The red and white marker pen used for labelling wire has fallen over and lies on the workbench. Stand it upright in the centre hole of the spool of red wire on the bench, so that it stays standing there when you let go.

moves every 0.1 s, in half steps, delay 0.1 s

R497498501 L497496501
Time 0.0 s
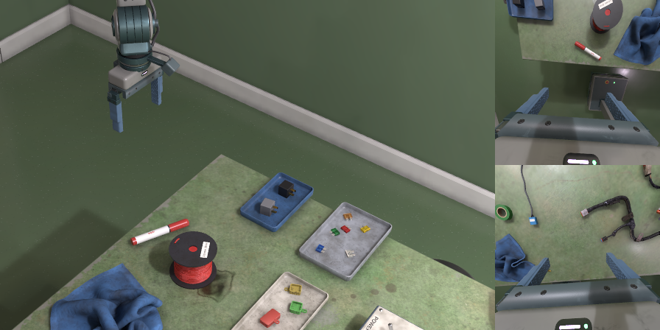C539 R421760414500600500443500418110e351739462 L455758595500600500443500418110e437631649

hold
L498496503
L502494508
L506490513499498497500
L510488521501498496500
L514486526501496496500
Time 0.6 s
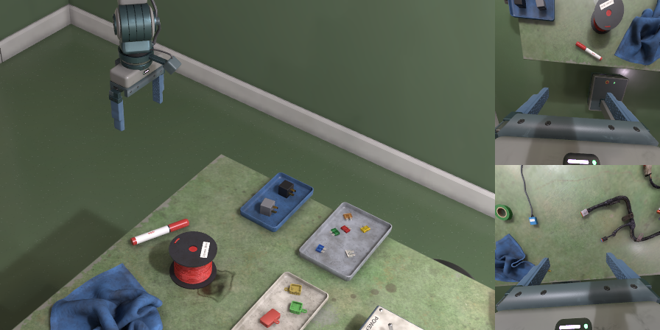C539 R421760414500600500443500418110e351739462 L456757597500600500443500418110e436632652

R496496499 L517486533502496494500
L521484538502496494500
L521486540502496494500
L522488543502494494500
L519490544502494494500
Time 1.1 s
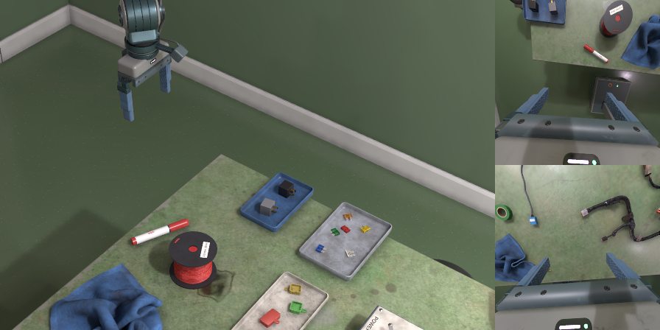C539 R421760414500600500443500418110e351739462 L460755603504600500445502416110e431640666

L517494543501494496500
L515498539501494496500
L513502535499492497500
L509506530499492497500e456636555
L504510522500492500500e454646544
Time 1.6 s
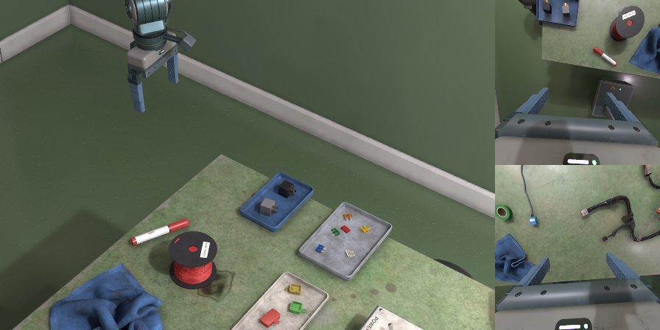C539 R421760414500600500443500418110e351739462 L464755611506600501449504414110e422660682

L501514513500494500500e460650528
L497518505499494502500e468656512
L494520494498496503500
L491520484498496506500
L489518476498498506500
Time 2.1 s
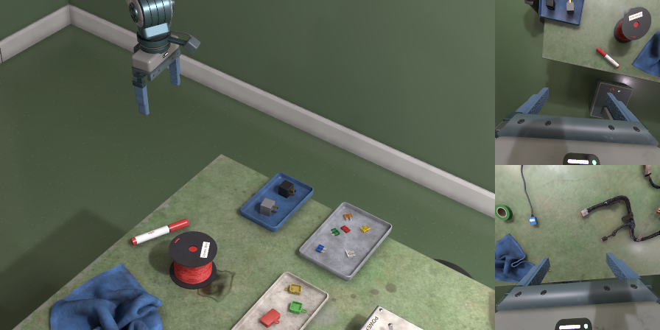C539 R421760414500600500443500418110e351739462 L465758612505600500453502412110e414688688

L488518468497498508500
L489514462497500508500
L489512459497500508500
L487510458497502508500
L488506461
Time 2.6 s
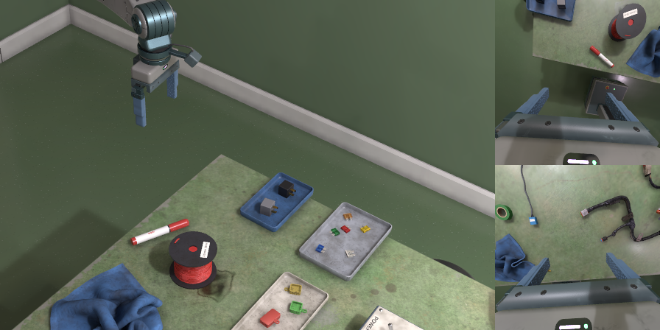C539 R421760414500600500443500418110e351739462 L464762606500600498454498411110e411716681

L488504463497502505500
L489502469
L491500474498502503500
L492498483
L495496489
